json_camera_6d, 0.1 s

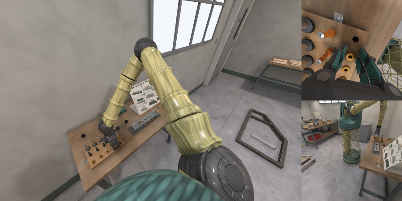R -269 333 754, 1 77 64, 68 46 -57, 37. Base. Camera 1608, 0 -77 -64
{"arm": {"position": [-0.269, 0.333, 0.754], "rotation": [0.734, -0.435, 0.521, 0.679, 0.464, -0.569], "gripper": 0.037}, "base": [0.000, 0.000, 0.000]}

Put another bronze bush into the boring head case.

{"arm": {"position": [-0.269, 0.336, 0.756], "rotation": [0.737, -0.431, 0.521, 0.676, 0.468, -0.569], "gripper": 0.037}, "base": [0.000, 0.000, 0.000]}
